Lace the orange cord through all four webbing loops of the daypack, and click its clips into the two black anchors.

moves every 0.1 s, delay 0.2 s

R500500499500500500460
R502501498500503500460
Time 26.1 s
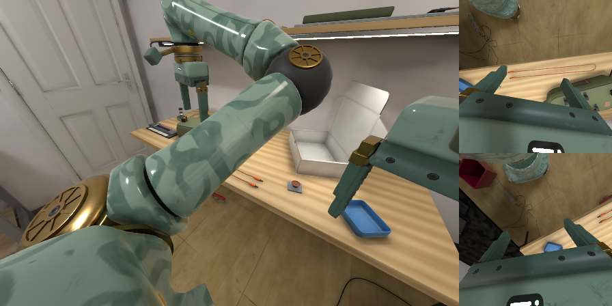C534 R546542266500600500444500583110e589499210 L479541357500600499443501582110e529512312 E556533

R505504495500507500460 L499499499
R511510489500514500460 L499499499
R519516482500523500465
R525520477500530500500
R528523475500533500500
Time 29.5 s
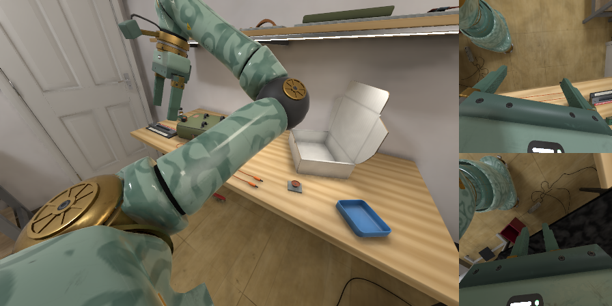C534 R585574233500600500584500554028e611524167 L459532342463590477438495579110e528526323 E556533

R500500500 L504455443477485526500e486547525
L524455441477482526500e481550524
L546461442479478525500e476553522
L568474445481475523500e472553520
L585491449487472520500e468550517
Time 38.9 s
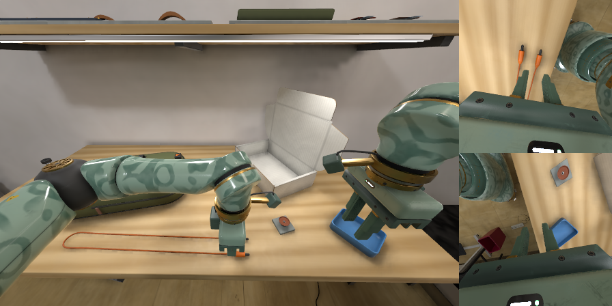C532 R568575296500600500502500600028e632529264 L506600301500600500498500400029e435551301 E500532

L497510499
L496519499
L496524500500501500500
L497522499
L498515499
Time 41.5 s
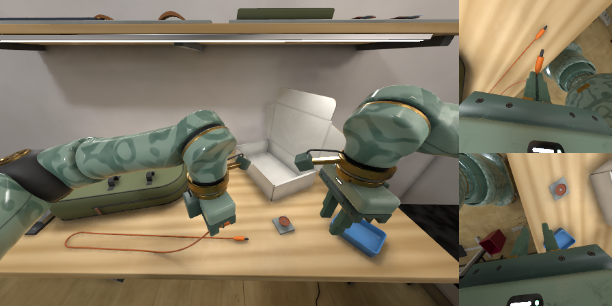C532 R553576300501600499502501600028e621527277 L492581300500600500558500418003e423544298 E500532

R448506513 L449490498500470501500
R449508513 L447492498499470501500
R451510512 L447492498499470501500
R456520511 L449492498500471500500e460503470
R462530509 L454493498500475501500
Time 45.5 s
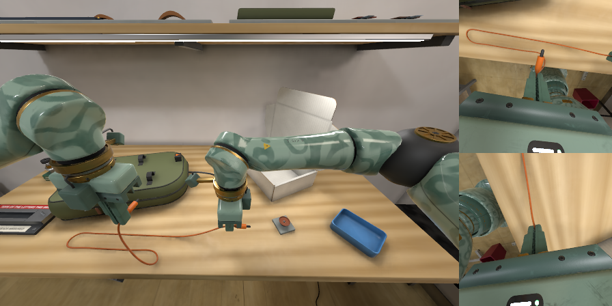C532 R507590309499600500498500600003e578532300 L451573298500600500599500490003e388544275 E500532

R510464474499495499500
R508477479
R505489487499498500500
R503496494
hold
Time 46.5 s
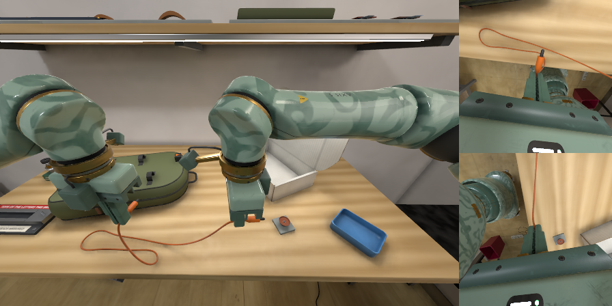C532 R511573298500600500490500600003e583522297 L451573298500600500599500490003e388544275 E500532

hold
hold
B501503500
R500499499 B504512501
B508523503
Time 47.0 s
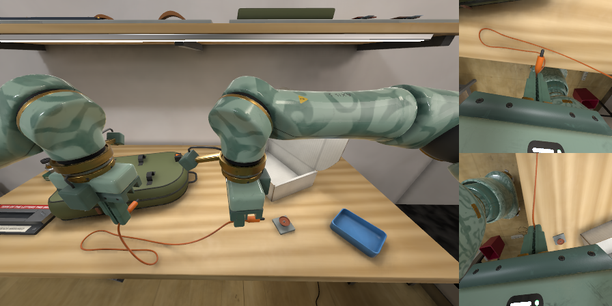C532 R511573298500600500490500600003e582522297 L450573298500600500599500490003e387544275 E500532

B512534505
B515543506
B517551506
B519557507
B521562508
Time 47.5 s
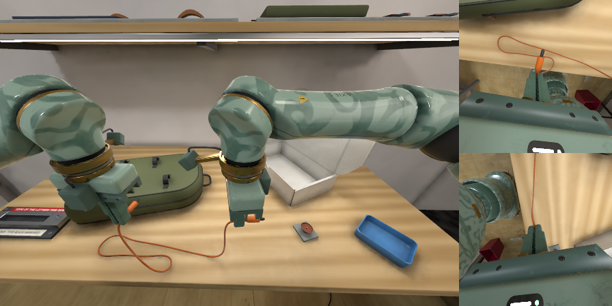C532 R511573298500600500490500600003e582522297 L450573298500600500599500490003e387544275 E500532

B522565509
B522566508
B522564508
B521560508
B519555507
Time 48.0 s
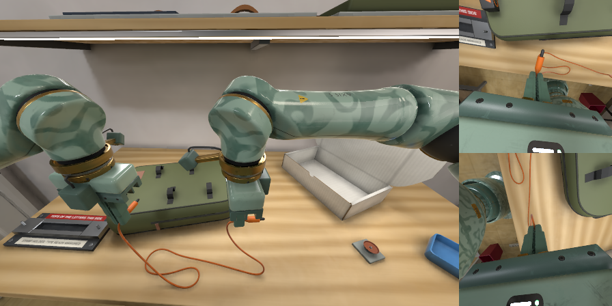C532 R511573298500600500490500600003e583522297 L451573298501600500599500490003e388544275 E500532

B516549506
B514541505
B511531504
B507520503
L503499499500500501500
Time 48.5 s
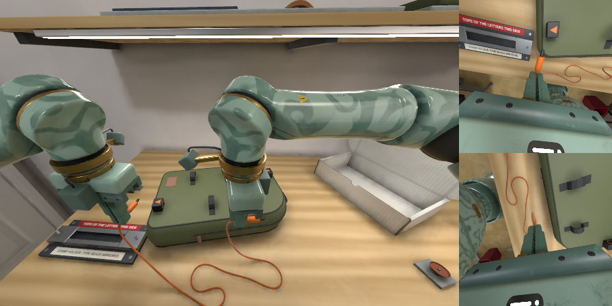C532 R511573298500600500490500600003e583522297 L451573298501600500599499490003e388544275 E500532

hold
hold
hold
hold
hold
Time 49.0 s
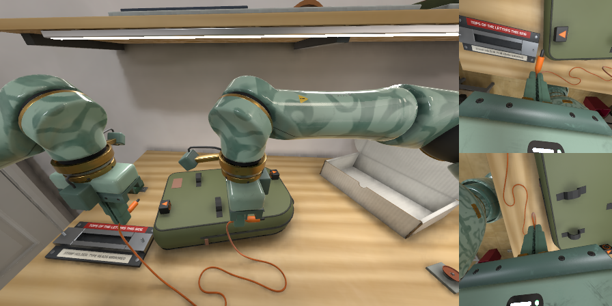C532 R511573298500600500490500600003e583522297 L451573298500600500599500490003e388544275 E500532

L500499499
hold
hold
hold
hold
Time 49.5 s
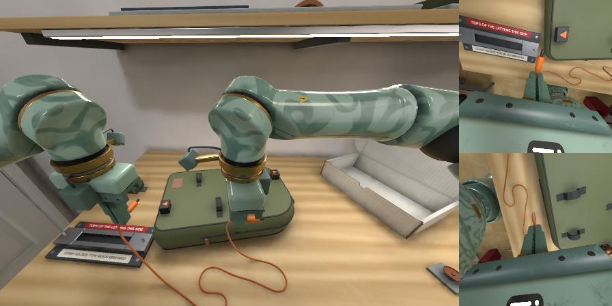C532 R511573298500600500490500600003e583522297 L451573298500600500599500490003e388544275 E500532

hold
R499500506 L501500498500496500500
R498501514 L501500497500492500500
R497504526500499500500 L502500495500485500500
R495506538501498500500 L503500494500478500500e501500501
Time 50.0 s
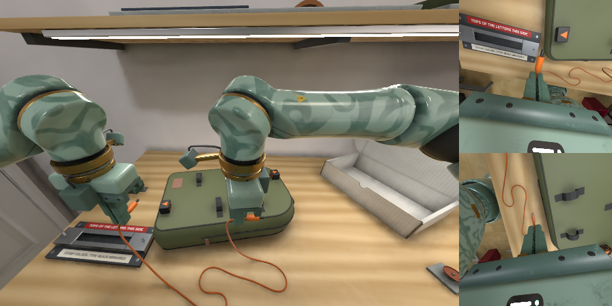C532 R510573301500600500490500600003e582522297 L451573297500600500600500495003e388544275 E500532

R494506546501498500500 L504501493500474500500e501501501
R493506550501498500500 L504501492500472500500e501500501
R493507552501498500500 L504501491500471500500e501501501
R492508552501498500500 L504501491500471500500
R487508550 L504501491500471500500e502502502
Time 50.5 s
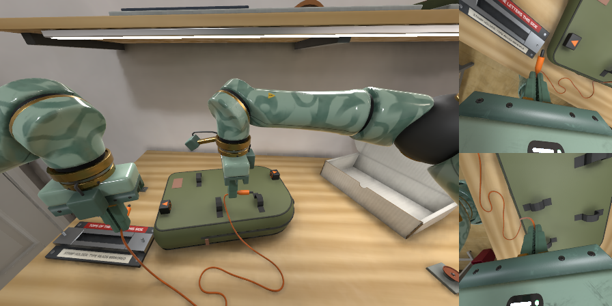C532 R507577324500600499487501599003e574523299 L453574294500600500592500540003e388545276 E500532

R480509547501499500500 L504501491499471500500e502501502
R473509540 L504501491500471500500e503502503
R470508531502499500500 L504501491500471500500e502501502
R475506521504499500500 L504501491500472500500e502502502
R483504513505500501500 L504500492500475500500
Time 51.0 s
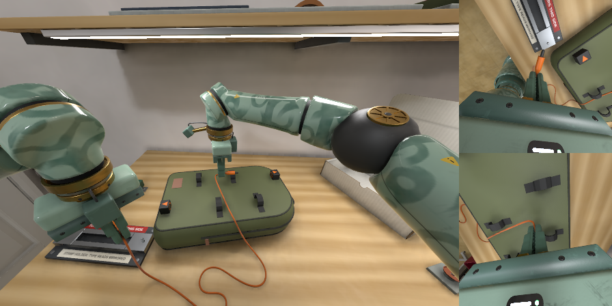C532 R496581346500600499485501599003e550529299 L455575289500600500559500581003e390546277 E500532

R491502506 L504500494500481500500
R497500502 L503500497500488500500
L501500498500494500500e500498500
hold
hold
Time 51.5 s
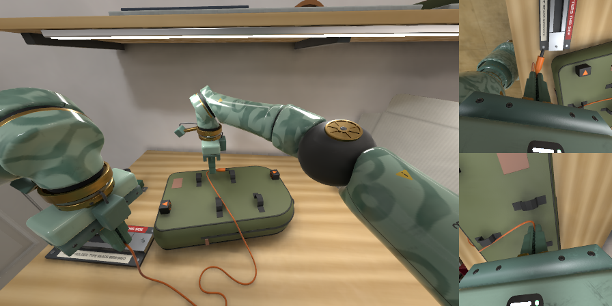C532 R492583350499600503485497599003e543531297 L456575287500600500533500595003e391547278 E500532

hold
hold
hold
hold
hold
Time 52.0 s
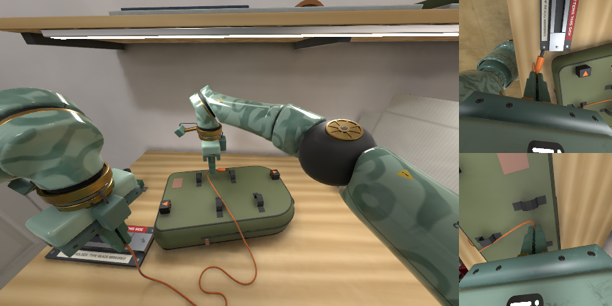C532 R492582350499600503485497599003e543531297 L456575287500600500533500595003e391547278 E500532

hold
hold
hold
R500506499
R500513499499500500500
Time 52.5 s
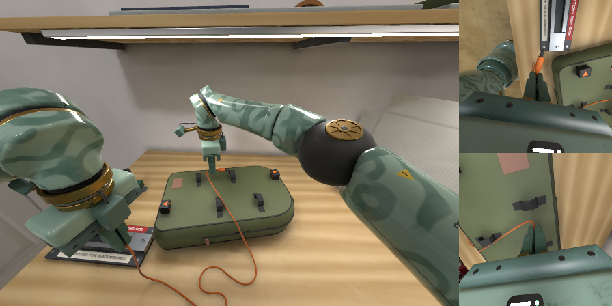C532 R492582350499600503485497599003e543531297 L456575287500600500533500595003e391547278 E500532

R502514499
R504510499499500499500
R510505500499500499500
R515502501498500500500
R519500502
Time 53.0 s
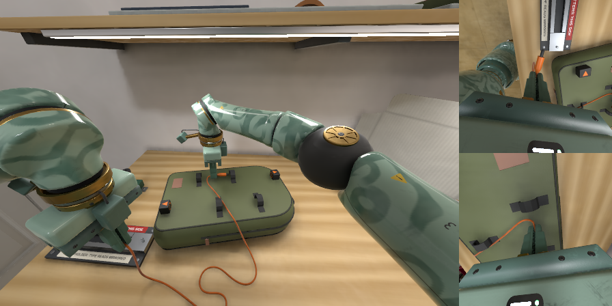C532 R494588350500600501485499599003e544534298 L456575287500600500533500595003e391547278 E500532

R520500502
R517500502
R513501501
R508501500
R504501500500501500519
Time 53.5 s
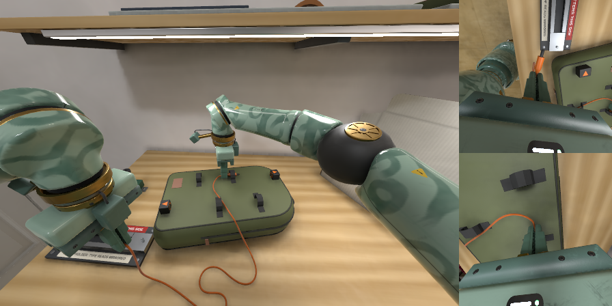C532 R502589352500600500485500599003e553533300 L456575287500600500533500595003e390547278 E500532

hold
hold
hold
R500498499
R499492499
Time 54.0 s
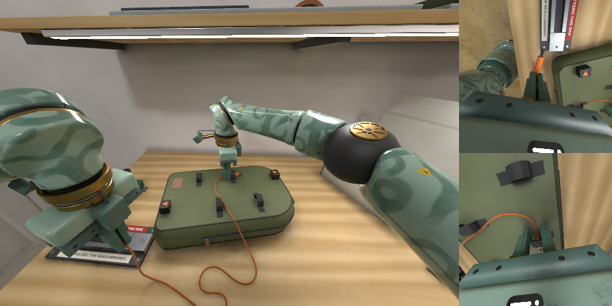C532 R503589352500600500486500599022e554533300 L456575287500600500533500595003e391547278 E500532

R499484499
R499478500
R502477500500499500503
R509482501
R518489502
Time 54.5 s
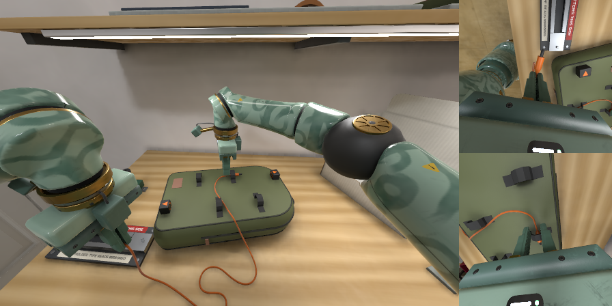C532 R503581352500600500485500599025e553529299 L456575287500600500533500595003e391547278 E500532

R522496502
R521499502
R513500501
hold
hold
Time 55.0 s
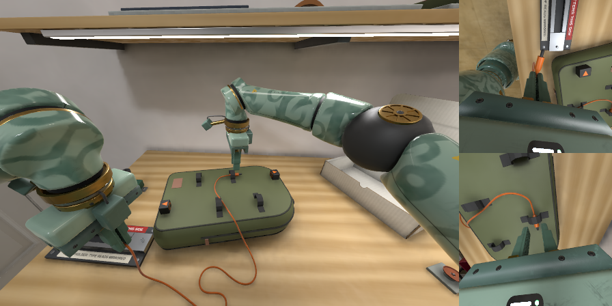C532 R512579353500600500485500599025e561527300 L456575287500600500533500595003e390547278 E500532

hold
hold
R501500500
R504503501500501500500
R507506501
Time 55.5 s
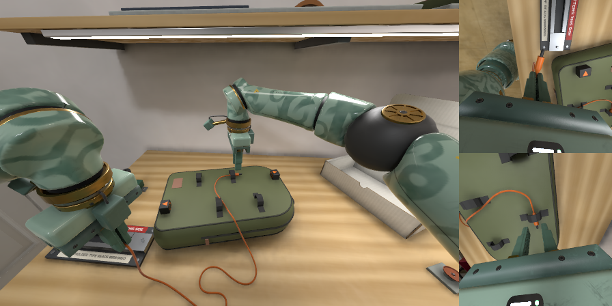C532 R512579353500600500485500599025e561527300 L456575287500600500533500595003e390547278 E500532

R506511501
R503515500
R500518500
R499517499
R498513499
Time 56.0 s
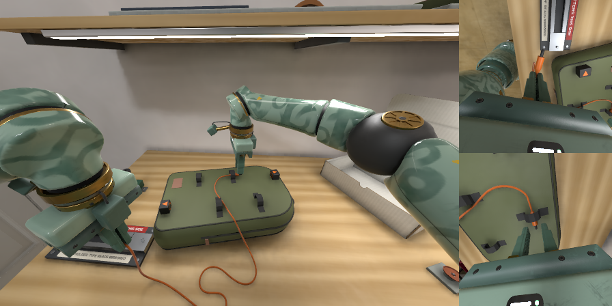C532 R514585354500600500486500599025e563531301 L456575287500600500533500595003e391547278 E500532

R497508499
R498503499
R499500499
R500500499500500500475
hold
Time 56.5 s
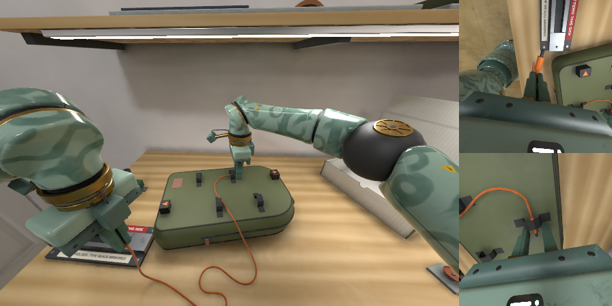C532 R513589354500600500486500599024e563533301 L456575287500600500533500595003e391547278 E500532

hold
hold
R501500499
R505499500
R511498501
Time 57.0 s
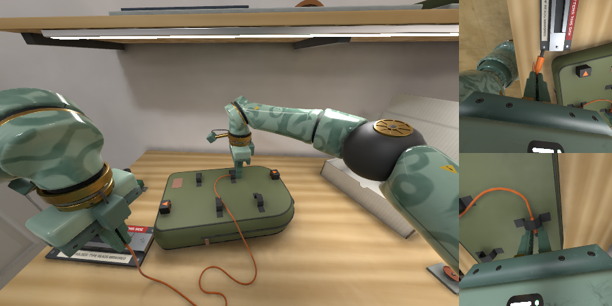C532 R513589353500600500486500599011e563533301 L456575287500600500533500595003e391547278 E500532

R519497502
R523498502
R521500502
R515501502
R508500501
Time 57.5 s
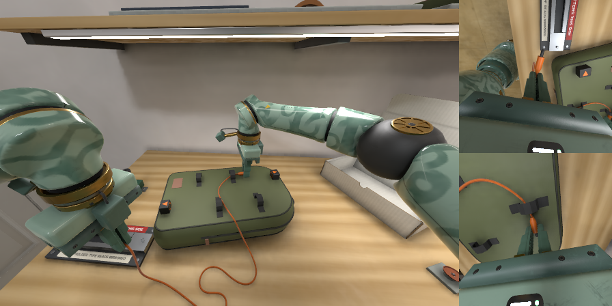C532 R522589355500600500486500599011e570532301 L456575287500600500533500595003e390547278 E500532

R502499499500500499510
R500499499500500500508
hold
R500500500500500500500
R499499499
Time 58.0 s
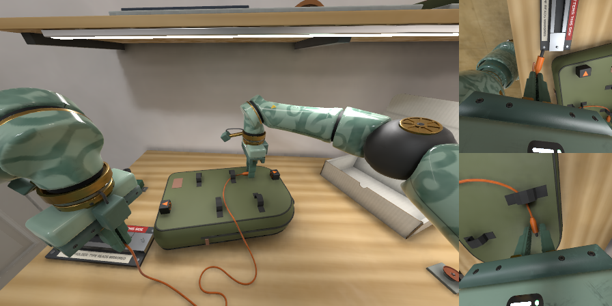C532 R524589355500600500486500599019e572532301 L456575287500600500533500595003e391547278 E500532

R494499498
R488499497
R482499497
R479499497
R482500497
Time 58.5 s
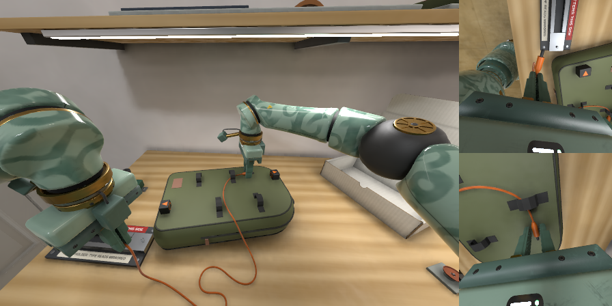C532 R520589354500600500486500599019e568532301 L456575287500600500533500595003e390547278 E500532

R487501498
R494501499
R498500499
hold
hold
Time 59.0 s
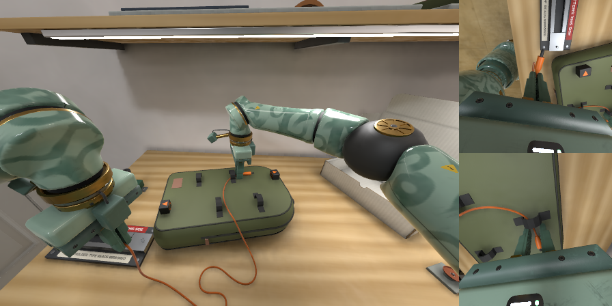C532 R514589354500600500486500599019e563533301 L456575287500600500533500595003e390547278 E500532

R500500499500500500481
hold
hold
hold
R501499500 L501499500
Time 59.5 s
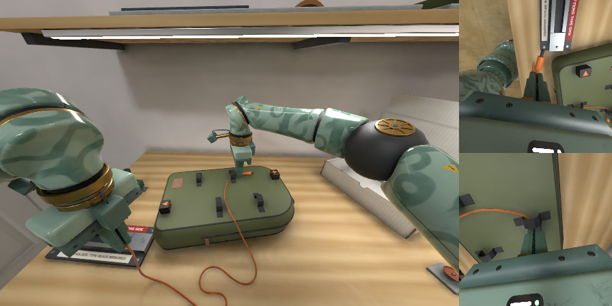C532 R514589354500600500486500599003e564532301 L456575287500600500533500595003e391547278 E500532

R506497500 L506500500500498500500
R513494501 L514500502500497500500
R523490502 L528500505500494500500
R532487502 L540501507500491500500e536496528
R538486500 L549502508500490500500
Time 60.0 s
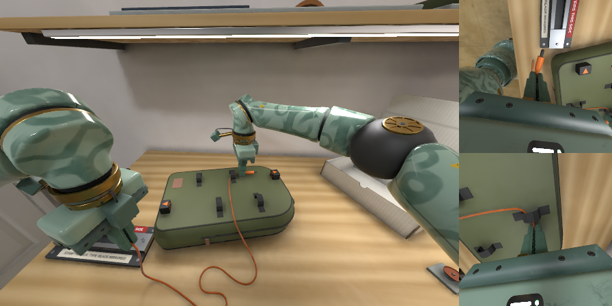C532 R519587354500600500486500599003e568531301 L462575289500600500528500596003e396547283 E500532

R541486499 L552501509501489500500e548497528
R543486498 L553501509501489499500e551496524
R544486497 L553501510501488499500e550496519
R544487497 L553502510500488499500
R544486497 L553502511500488499500
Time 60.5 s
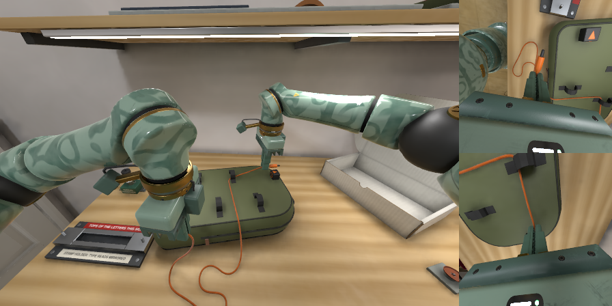C532 R540581354500600500486500599003e585526298 L488576294499600500509500600003e421544297 E500532

R544487497 L551503514501489499500
R543487496 L548504520501489500500
R542488491e529496485 L540506530501491499500
R538489484e533498481 L529508540501493499500
R526495473 L515509545501495499500
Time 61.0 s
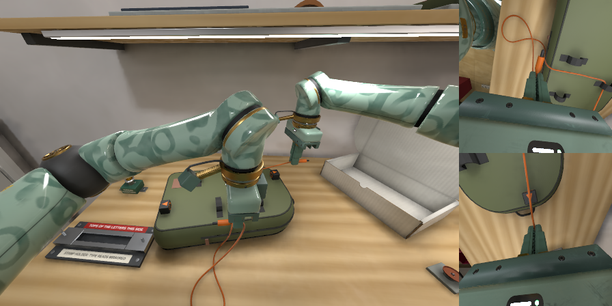C532 R562574352500600500486500599003e600523291 L513578304499600499489501599003e445544301 E500532

R514499465 L504509544
R505502467 L498506534
R500502477 L497503522
R498501488 L497501511
L498500504
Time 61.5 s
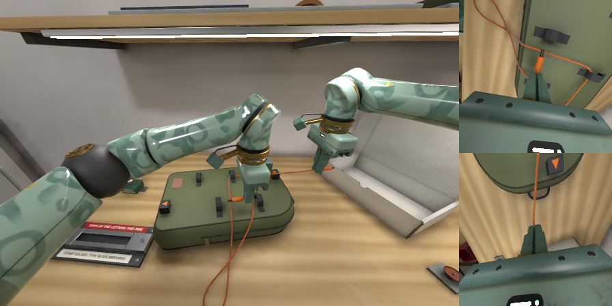C532 R570574338500600501486500599003e615523282 L516582322500600500485500599003e450543301 E500532

hold
hold
hold
hold
hold
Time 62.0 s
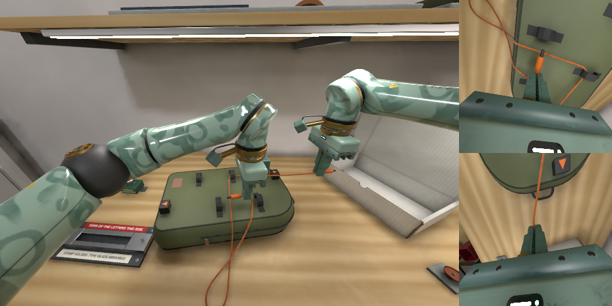C532 R570574337500600500486500599003e615523281 L516582323500600500485500599003e450543301 E500532

hold
hold
hold
L497507499
L493514499
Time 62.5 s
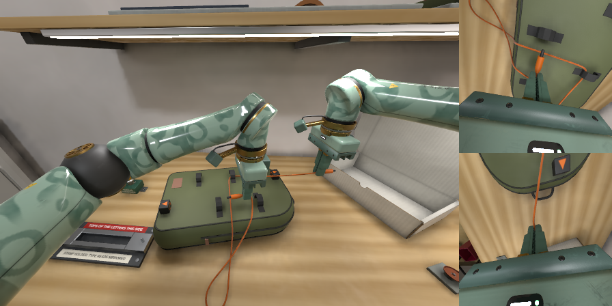C532 R570574337500600500486500599003e615523281 L516582323500600500485500599003e450543301 E500532

L492515499
L493511499
L491505498
L486502497
L481500497
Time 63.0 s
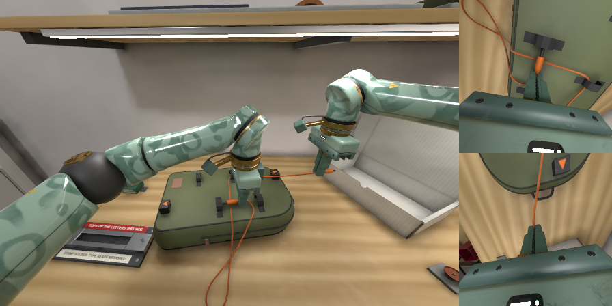C532 R570574337500600500486500599003e615523281 L512588323500600500485500599003e445548301 E500532

L479500497
L482500497
L486501498
L492501498
L496501499500500500519
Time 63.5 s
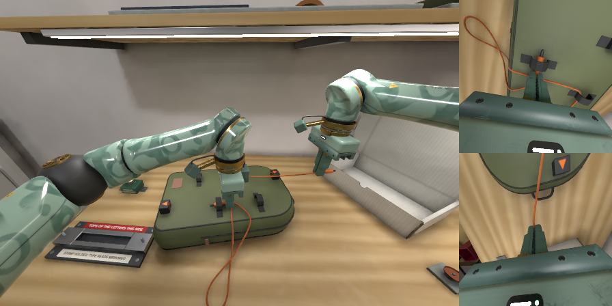C532 R570574337500600500486500599003e615523281 L503589322500600500485500599003e436549301 E500532

hold
hold
hold
L500500499
L501493499
